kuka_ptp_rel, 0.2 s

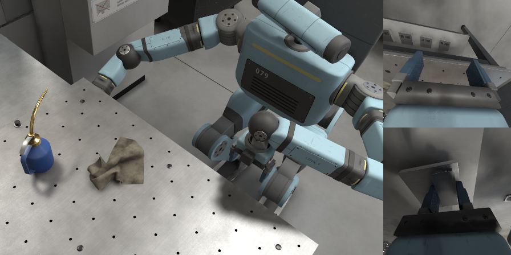R joints 65 42 -86 51 -96 68 98, 711 -515 470, 0 0 -100, -100 -1 0, 38. L joints 103 33 -82 100 104 -103 70, 557 140 938, 0 0 -100, 0 100 0, 94. Torso joints 18. Camera 1237 358 1864, -55 -35 -76, -63 77 10

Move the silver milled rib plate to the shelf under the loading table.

R: PTP_REL {A1 -0.24, A2 -0.50, A3 0.05, A4 -0.91, A5 0.07, A6 -0.26, A7 -0.42}
R: GRIP(27.3)
